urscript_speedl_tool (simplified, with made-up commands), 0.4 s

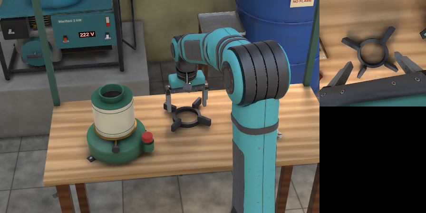R 54 1026 1316, 0 100 0, -98 0 -20, 110. Camera 1799, -2 62 79, 100 4 0

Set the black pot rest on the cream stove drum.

speedl(in_tool([0.000, 0.002, 0.071, 0.00, 0.00, 0.04]), a=5)
rq_move(0)
